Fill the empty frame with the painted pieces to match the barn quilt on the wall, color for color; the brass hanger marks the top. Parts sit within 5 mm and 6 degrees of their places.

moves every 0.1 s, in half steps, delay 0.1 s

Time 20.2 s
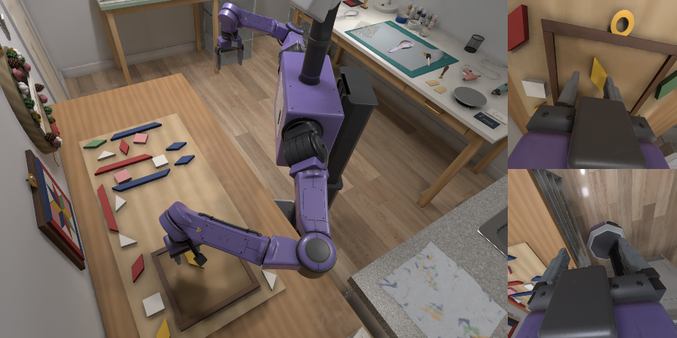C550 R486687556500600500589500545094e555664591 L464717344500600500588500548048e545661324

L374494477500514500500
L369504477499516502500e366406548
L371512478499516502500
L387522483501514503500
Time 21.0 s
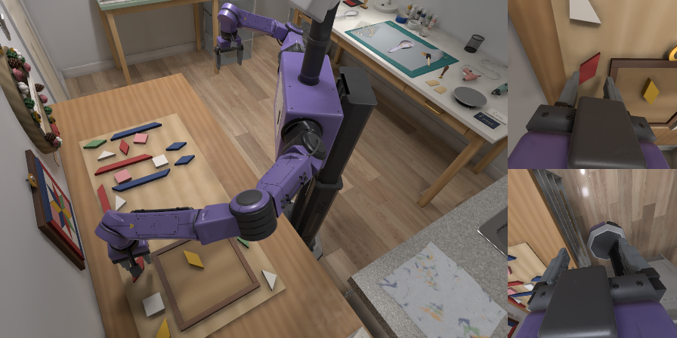C550 R485687556500600500589500545094e555664591 L430719338501600501594499534048e509637336

hold
L500500500499500502500
L500500500
hold
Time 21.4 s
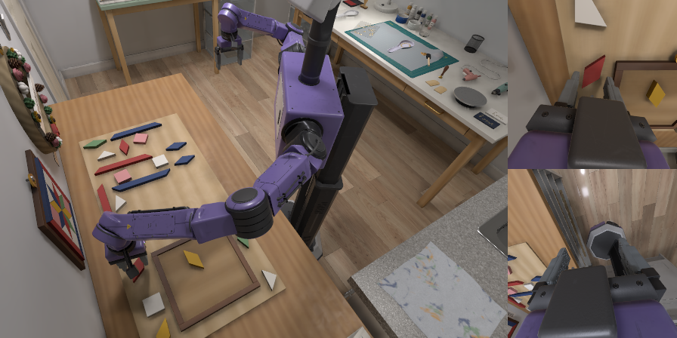C550 R485687556500600500589500545094e555664591 L428720338500600500594500533048e508638336

L500502500
L501518498
L501534498
L501540498
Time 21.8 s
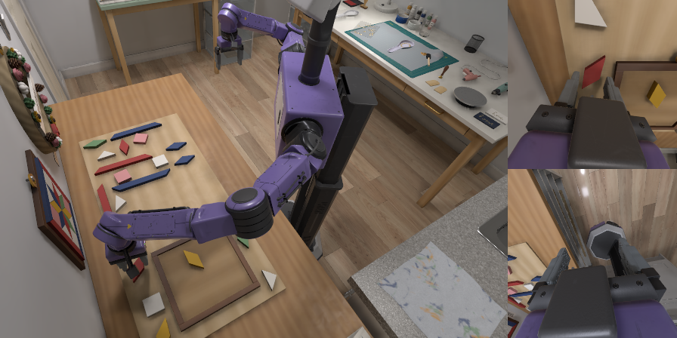C550 R485687556500600500589500545094e555664591 L428721338500600500594500533048e508638336

L500536500
L500524500
hold
hold
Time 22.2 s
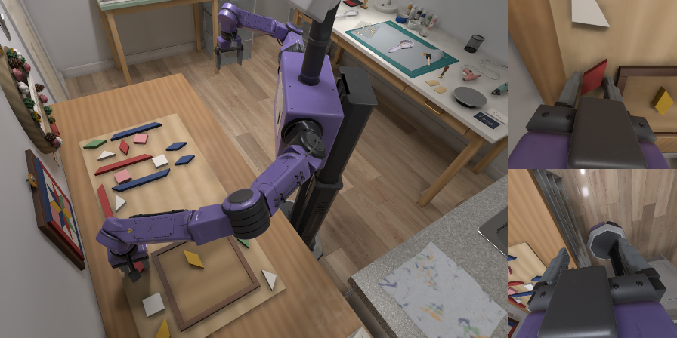C550 R485687556500600500589500545094e555664591 L428726338500600500594500534048e506640337

L500500500500500500460
L500500500500500500460
L500500500500500500466
hold
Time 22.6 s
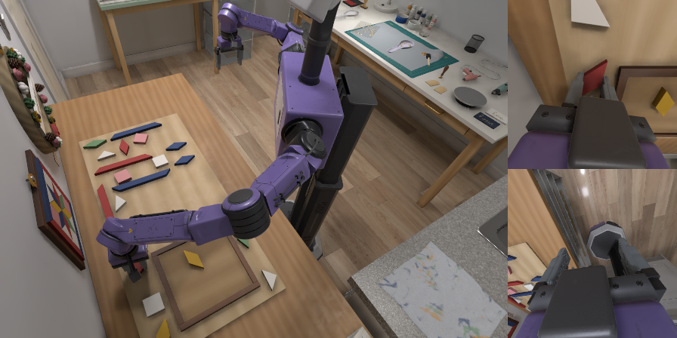C550 R485687556500600500589500545094e555664591 L428726338500600500594500533034e506640337

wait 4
L500480500
L504462501500502500500
L528444504500512500500
L558438510500522500500
L594448514500532500500e607512443
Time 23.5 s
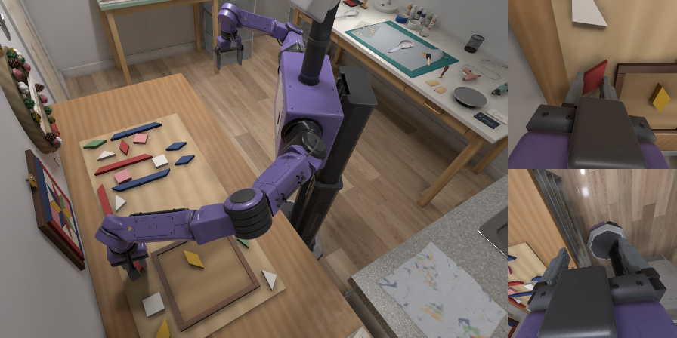C550 R485687556501600500589500545094e555664591 L429722338500600500595500532034e508638336

L621462520501536498500e630544437
L638480523501538498500
L643490527501540498500
L642500528501540498500
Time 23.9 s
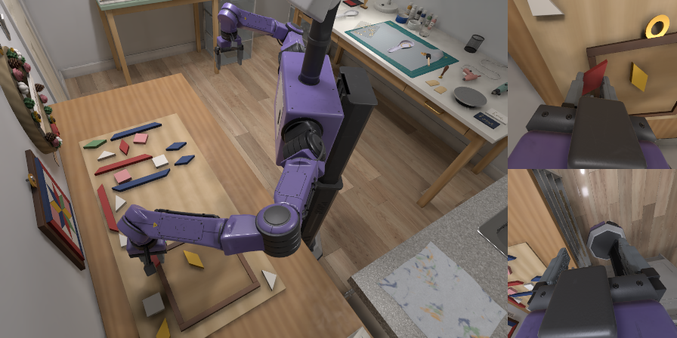C550 R485687556501600500589500545094e555663591 L445715340499600500599501515034e527642327

L643506529501540498500
L643510527499538497500
L642516524498538499500
L624524519498536499500
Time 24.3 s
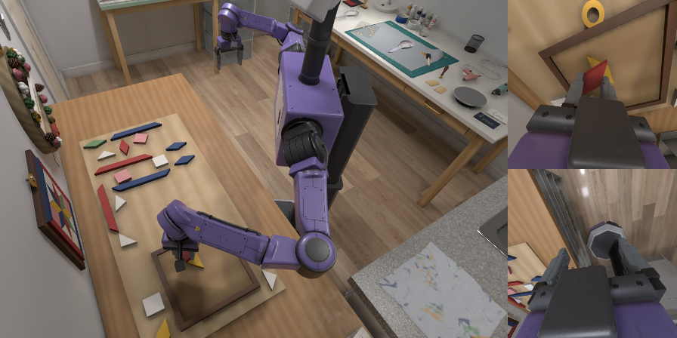C550 R485687556501600500589500545094e555663591 L467715345499600501600501494034e549665324

L601530514499532497500
L566526509499522497500
hold
hold
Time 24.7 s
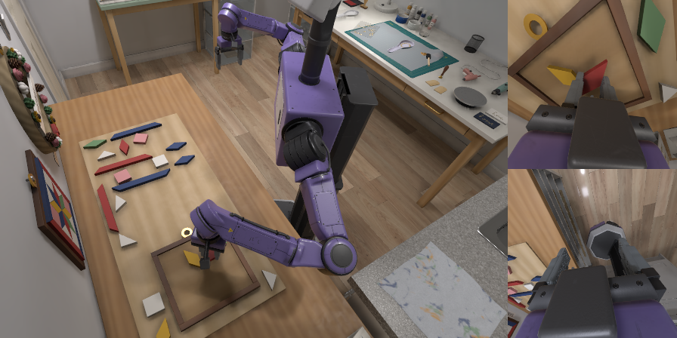C550 R486687556500600500589500545094e555663591 L484719347499600501597501477034e566678331

hold
hold
hold
L500508500
L500516500500502500500e501514506
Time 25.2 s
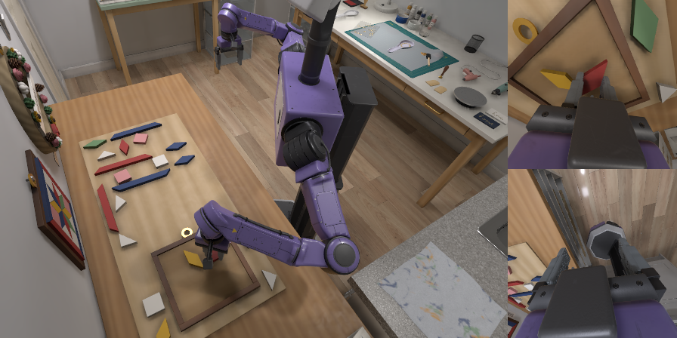C550 R485687556500600500589500545094e555664591 L486720347500600500597500475034e567679332

L500524500
L500526500
L498522499
L498514499
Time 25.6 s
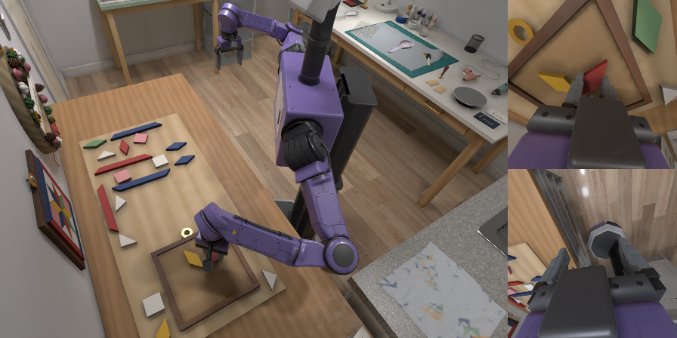C550 R485687556500600500589500545094e555664591 L486723347500600500597500474034e568681332

hold
L500502500500500500510
L500502500500500500507
hold
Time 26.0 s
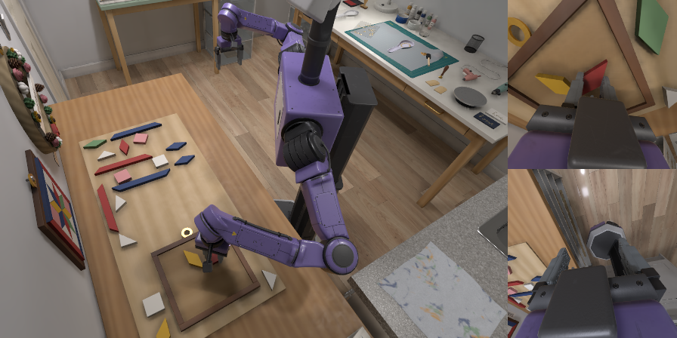C550 R485687556500600500589500545094e555664591 L486725347500600500596500474041e568682333

hold
hold
hold
L500480500
L499460504500500500507
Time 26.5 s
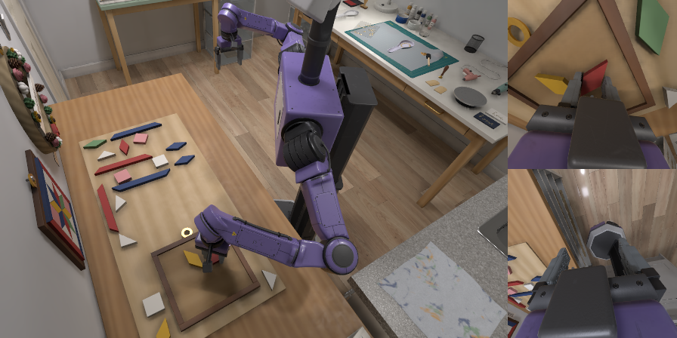C550 R485687556500600500589500545094e555664591 L486725347500600500596500474041e568682333

L490446527500502500500
L480446556500506500500
L465458590500510500500e428444465
L455470616500512500500e401426461
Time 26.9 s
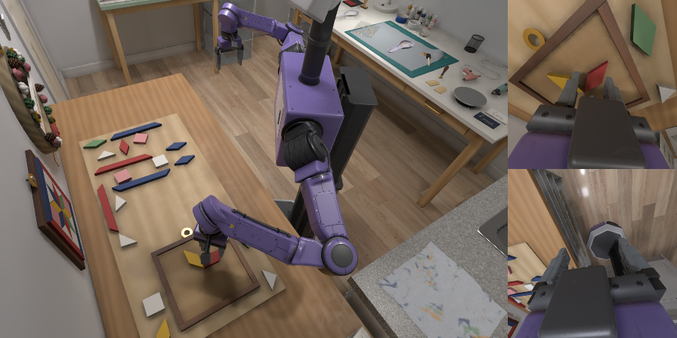C550 R485687556500600500589500545094e555664591 L484718352500600500596500472048e565677330

L449482632500512500500
L450488639500510500500
L448494641500510500500
L448496641502510501500
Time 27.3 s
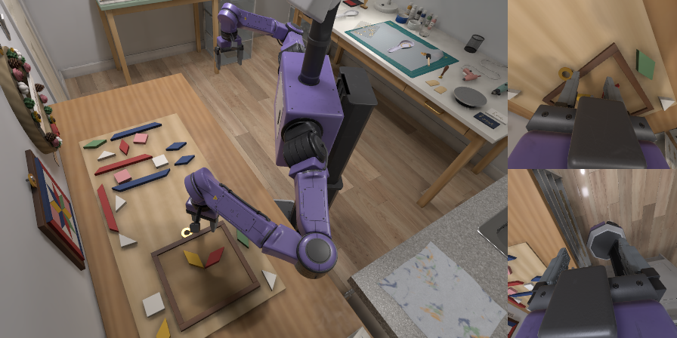C550 R485687556500600500589500545094e555664591 L476714372500600499594500466048e548663324

L447500640502510501500
L447500642503510499500
L446502644503512499500e345398597
L445502646503512502500
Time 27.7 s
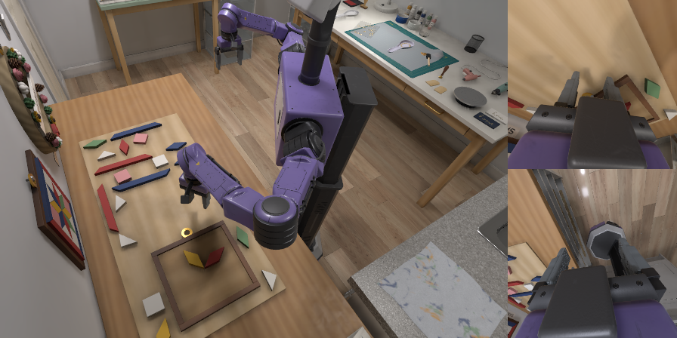C550 R485687556500600500589500545094e555664591 L468714393501600498592499462048e521635330

L446502649503512502500
L446502649503512502500
L446504649504512501500
L446506649504512501500e407498623
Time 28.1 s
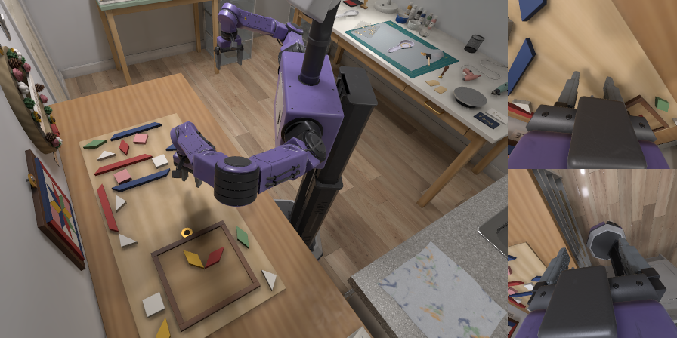C550 R485687556500600500589500545094e555664591 L460715415501600498590499456048e500625348

L445510646503512502500e417510623
L447514642503512502500e427522622
L455522624503510502500e442524610
L463528600503508502500e456530589
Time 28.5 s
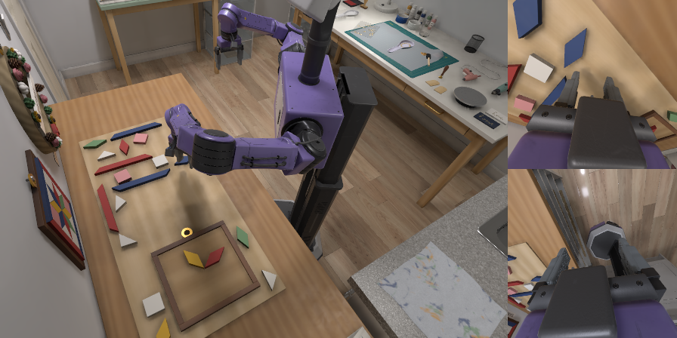C550 R485687556500600500589500545094e555663591 L452716437501600499587499450048e486625367

L476524563502506501500
L485514533
hold
hold
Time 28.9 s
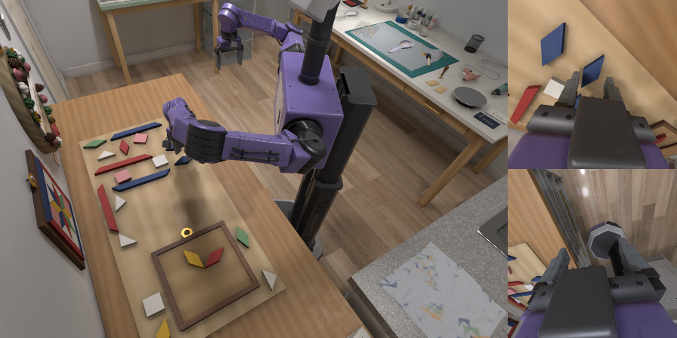C550 R485687557500600500589500545094e555664591 L448720448501600499585499448048e480629379

hold
hold
L498516499
L499530497502502501500
L499538497
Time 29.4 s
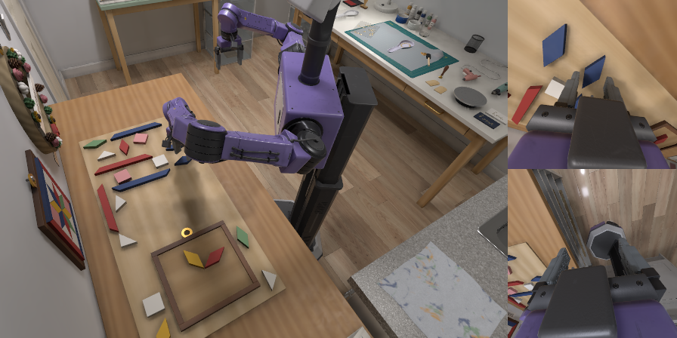C550 R485687556500600500589500545094e555664591 L448720448500600500585500447048e480629379

L501534498
L501524498500500500500
hold
hold
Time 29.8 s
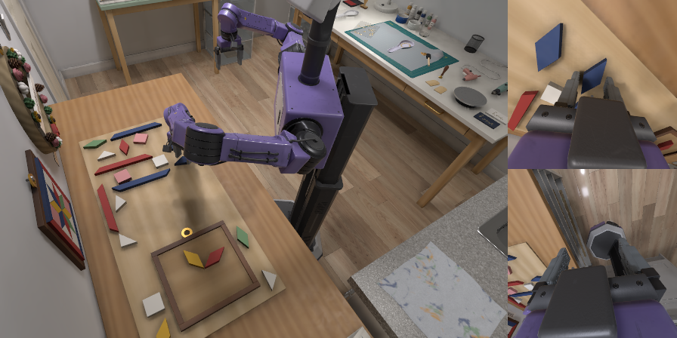C550 R485687556500600500589500545094e555664591 L448725448500600500585500447048e479631380

L500500500500500500460
L500500500500500500460
L500500500500500500467
hold
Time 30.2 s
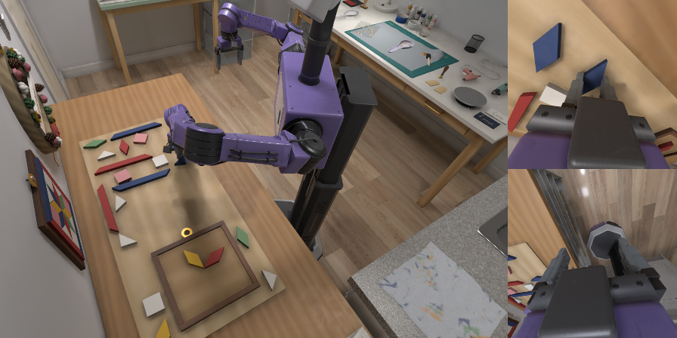C550 R485687556500600500589500545094e555664591 L448726447500600500585500447034e479632380

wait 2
L500480500
L501460496500498500500
L508444474500488500500e519468467
L516440446500476500500
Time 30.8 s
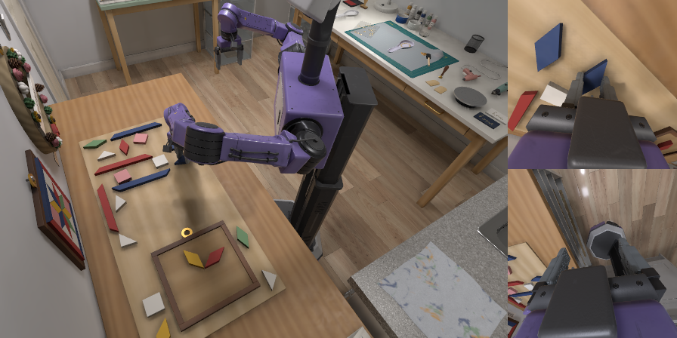C550 R485687556500600500589500545094e555664591 L448724447500600500585500447034e479630380

L528452413500466500500
L534464386498462499500
L539480370498460499500e566474392
L544488364499458497500e575486386
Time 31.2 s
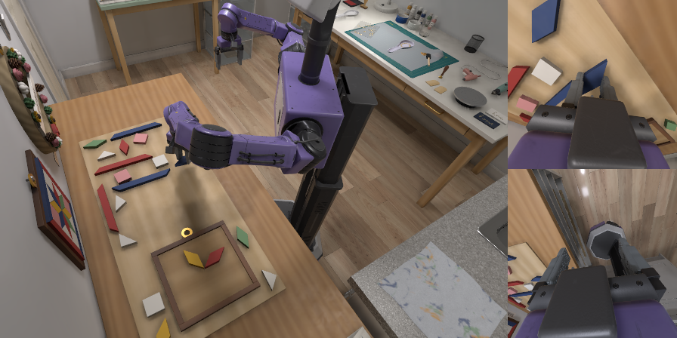C550 R485687556500600500589500545094e555664591 L451716437499600501592501460034e485624369

L543494361499458497500e582498386
L543496361499458497500e590504389
L543498361498458499500e596514393
L545500362498458499500e606526397
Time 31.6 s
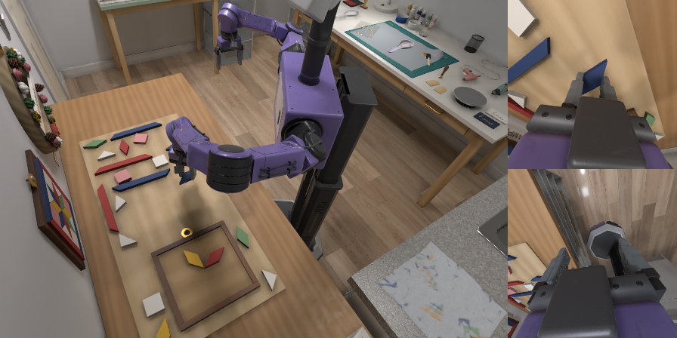C550 R485687556500600500589500545094e555664591 L457714416500600501598500481034e498622352

L545502362498458499500e616538399
L545504362498458499500e625558405
L545504362498458499500e632584412
L545506362498458499500e641622420
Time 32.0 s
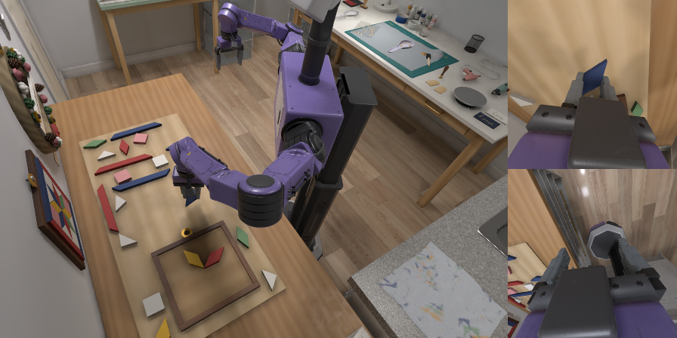C550 R485687556500600500589500545094e555664591 L463714394499600501600501504034e515628335

L544506371499462497500e640676439
L541510379499464497500e635706466
L540514380499464497500e623706499
L540518373497462498500e613670521
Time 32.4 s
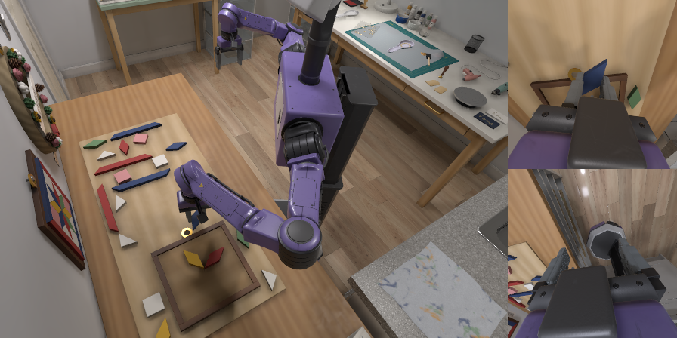C550 R485687556500600500589500545094e555664591 L470714374499600502597500524034e538652324

L538524377497460498500e597624530
L534530393495462497500e578582527
L526528424497470498500
hold
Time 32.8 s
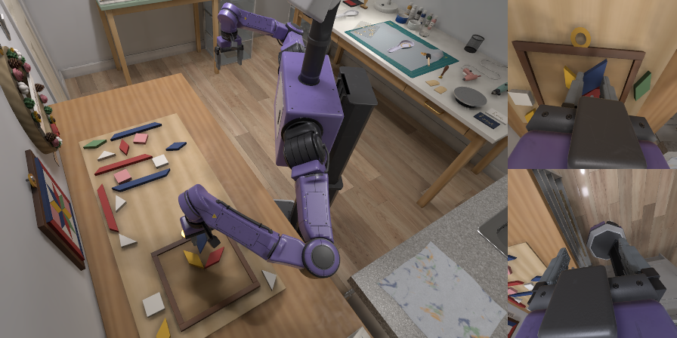C550 R485687556500600500589500545094e555664591 L475717356499600502590500543034e554675327

L508510481
hold
hold
hold
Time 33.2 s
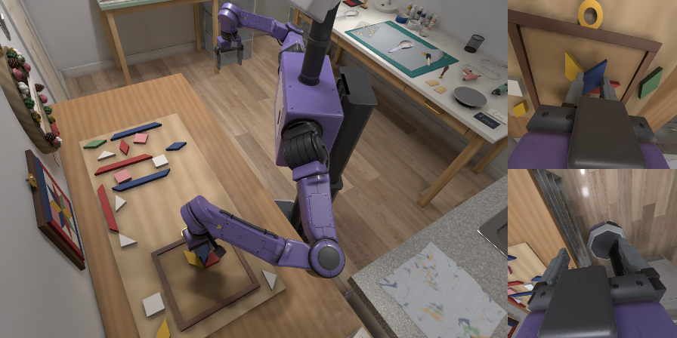C550 R485687556500600500589500545094e555664591 L477720350500600500587500550034e557678329

L500508500
L500516500500502500500
L499520497
L502518494
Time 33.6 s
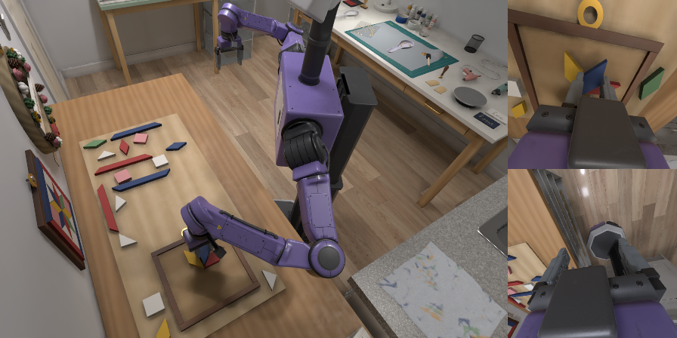C550 R485687556500600500589500545094e555664591 L477721350500600500587500550034e557679329

L502514494
L501510496
hold
L498504499500500500510
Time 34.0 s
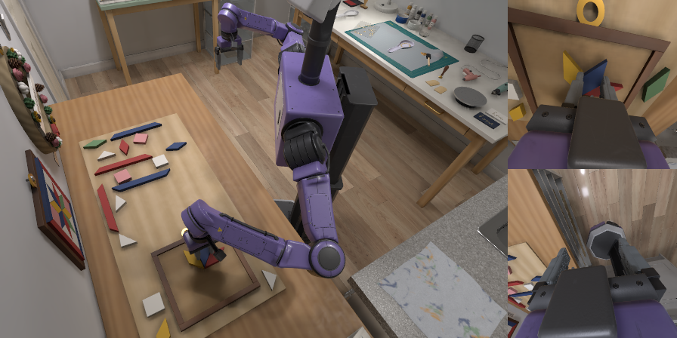C550 R485687556500600500589500545094e555664591 L477723350500600500587500549034e558680330

L500502500500500500507
L500500500
hold
hold
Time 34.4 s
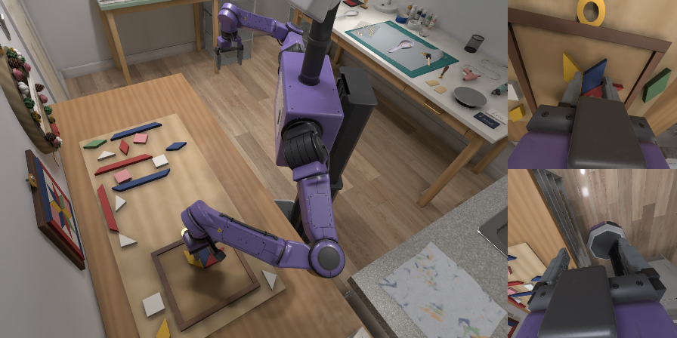C550 R485687556500600500589500545094e555664591 L477724349500600500587500549041e558680330

hold
L500480500
L499462494500500500507
L490452472
L480454444500502500500e484482492
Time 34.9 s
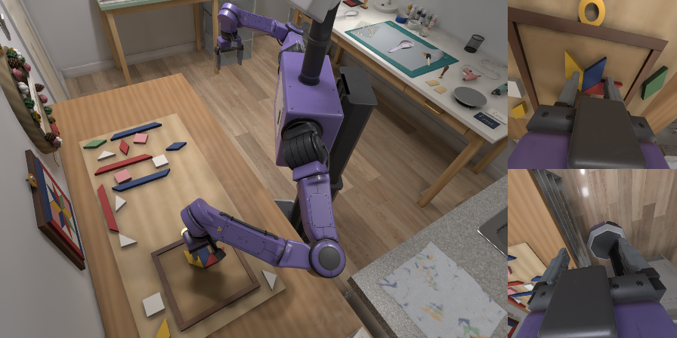C550 R485687556500600500589500545094e555664591 L477720349500600500587500550048e558679329

L467466409500504500500e476490494
L457476383500506500500e469488492
L451490367500506500500e463474488
L449496359500506500500e459454483
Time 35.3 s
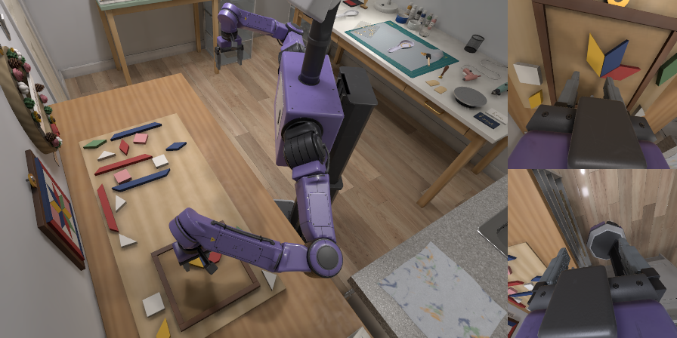C550 R485687556500600500589500545094e555664591 L472715336500600501588500548048e555676328

L447502358498506499500e454430479
L446504357497506501500e447414479
L446510357497506501500
L447514358499506502500
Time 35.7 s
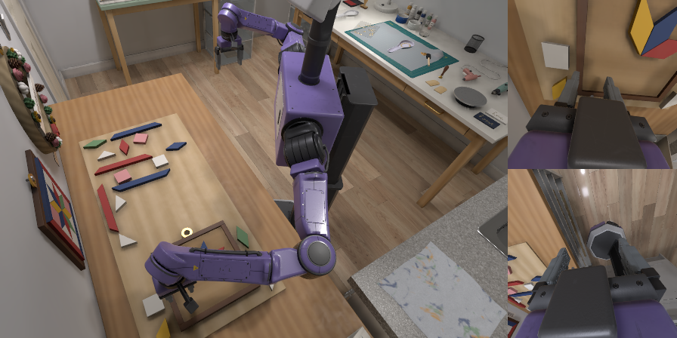C550 R485687556500600500589500545094e555664591 L464715314501600501589498545048e548667325

L456520373
L464524395495504504500
L476518431495502504500
L485512461
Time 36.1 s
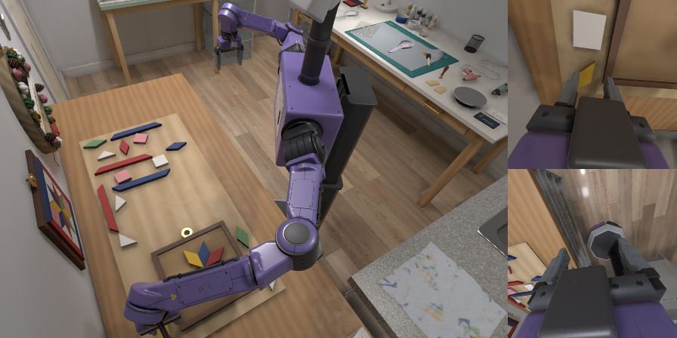C550 R485687556500600500589500545094e555664591 L457719296501600502591498542048e535649324

hold
hold
hold
hold
L501518498
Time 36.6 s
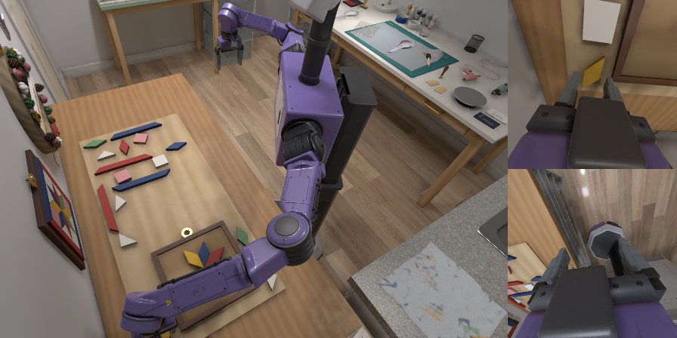C550 R485687556500600500589500545094e555664591 L456720293500600500591500542048e531645325

L502534497500498500500
L502542497
L502536497
L501522498
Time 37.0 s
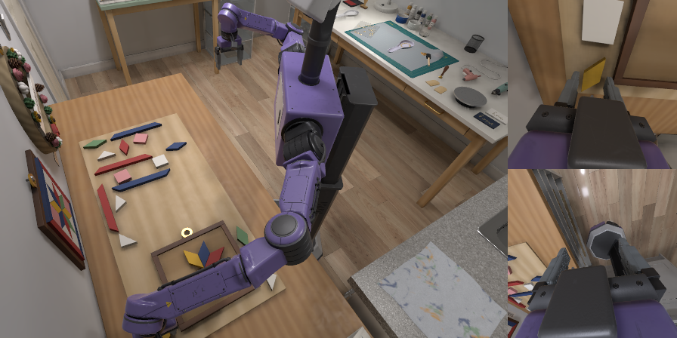C550 R485687556500600500589500545094e555664591 L456724292500600500590500543048e529645326

L500512500
hold
L500502500500500500460
L500500500500500500460
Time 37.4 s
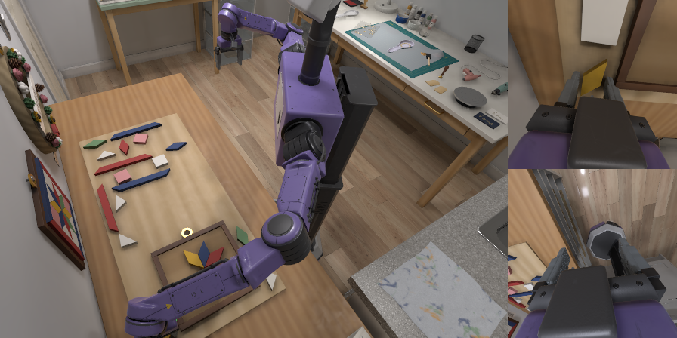C550 R485687556500600500589500545094e555664591 L456726292500600500590500543048e528645326

L500500500500500500460
L500500500500500500490
L500500500500500500490
L500500500500500500490
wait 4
L500480500
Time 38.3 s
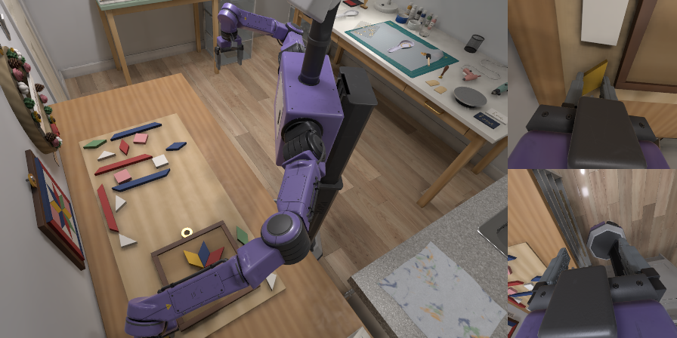C550 R485687556500600500589500545094e555664591 L456727292500600500590500543034e528645326

L502460504500498500500
L513442516500486500500
L527440535500472500500
L542450556500460500500e590610487
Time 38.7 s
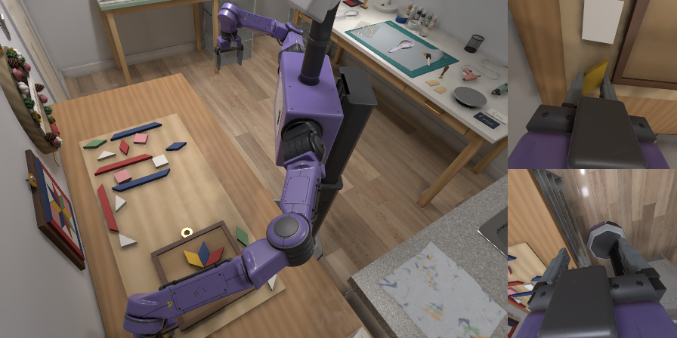C550 R485687556501600500589500545094e555664591 L457721293500600500589500546034e531646325

L552466570500456500500e588630498
L560478576498452499500
L568486575498452499500
L571492575499450497500
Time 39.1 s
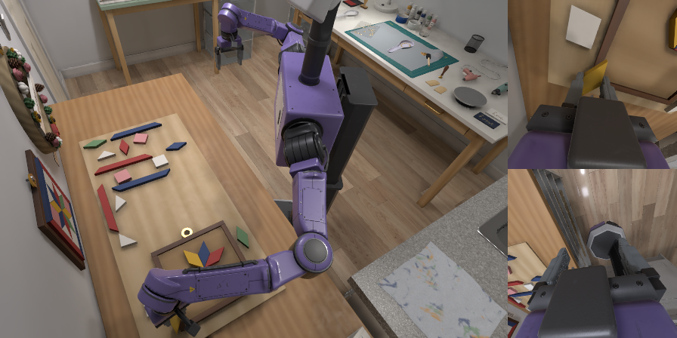C550 R485687556501600500589500545094e555664591 L464715304499600500576501565034e545663324

L571496578501452498500
L571502578501452498500
L570506579501452498500
L569512581501452498500
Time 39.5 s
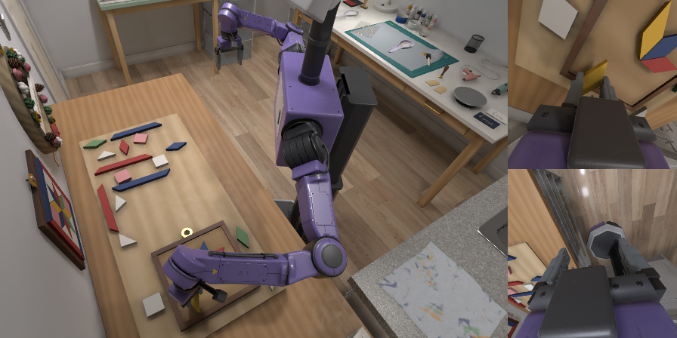C550 R485687556501600500589500545094e555664591 L475715315499600500557501582034e556674327

L567516580501452498500e565524526
L559526570502454497500
L548532558502458497500
L531528537
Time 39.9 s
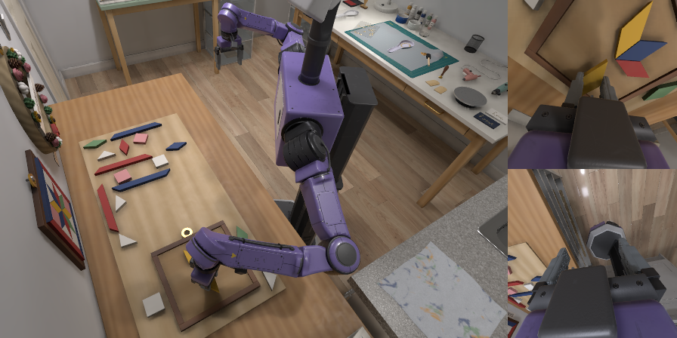C550 R485687556500600500589500545094e555663591 L485717327499600499535501594034e567678331

L516516520501484498500
hold
hold
hold
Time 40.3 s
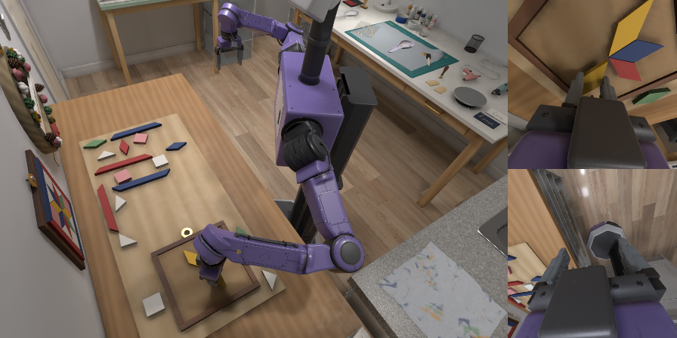C550 R485687556500600500589500545094e555664591 L488720331500600500526500597034e570679332

hold
L500508500
L502518501500498500500
L502526501
L503526502
L503522502
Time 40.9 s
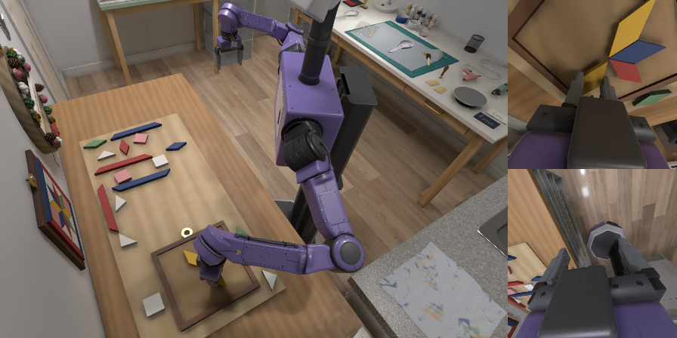C550 R485687556500600500589500545094e555664591 L488722331500600500525500597034e571679333

hold
L502508501
L500502500500500500510
L500502500500500500507
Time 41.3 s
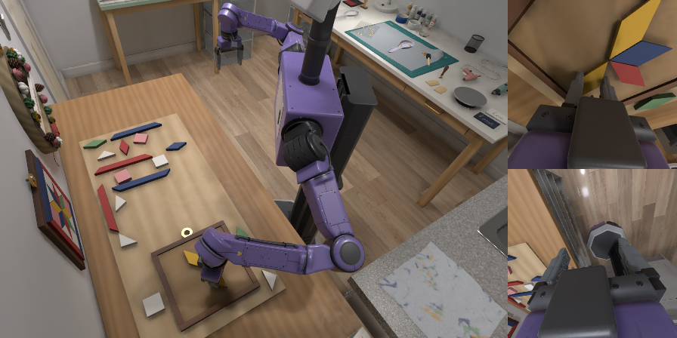C550 R485687556500600500589500545094e555664591 L488725331500600500525500597034e571680334

hold
L500500500
hold
hold
L500480500e498500499
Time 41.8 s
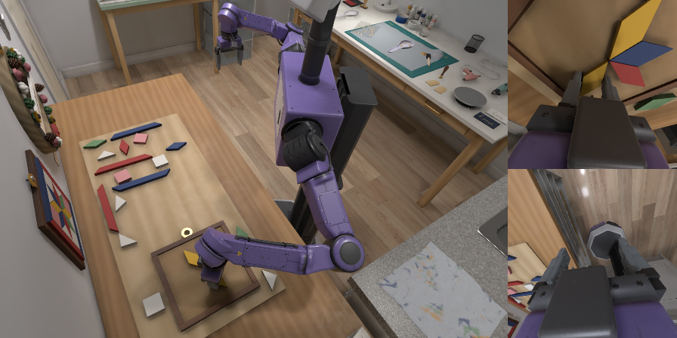C550 R485687556500600500589500545094e555664591 L488725331500600500525500597041e571680334

L496462502500500500507
L475446510500502500500
L446446520500504500500
L413456531500506500500
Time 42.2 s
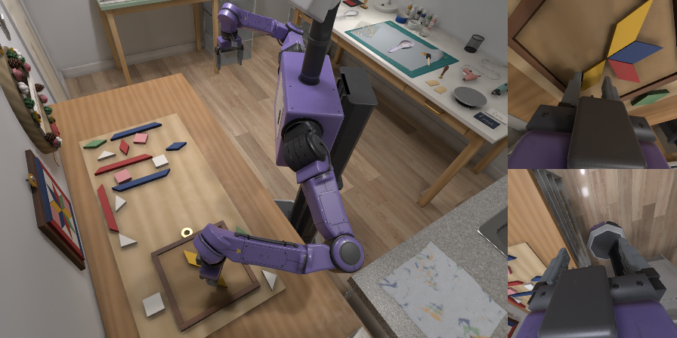C550 R485687556500600500589500545094e555664591 L487720332500600500525500597041e570679333

L387470541500506500500
L372482545500506500500
L368490548500506500500
L366494548499506502500
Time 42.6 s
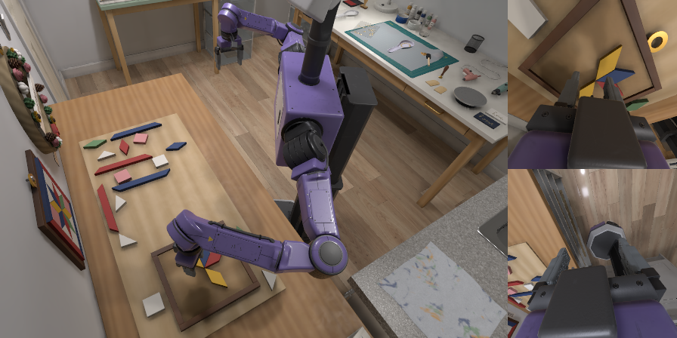C550 R485687556500600500589500545094e555664591 L470715338501600500528500596048e555668325

L364496547501506503500
L364498547501506503500
L362500546501506503500
L361504548501506503500
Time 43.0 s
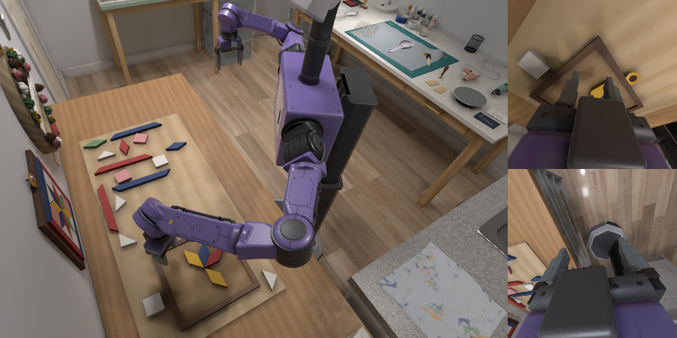C550 R485687556500600500589500545094e555664591 L449714345502600500531500595048e532647325

L360506549499506504500
L362510550499506504500
L366516551501508503500
L382524545
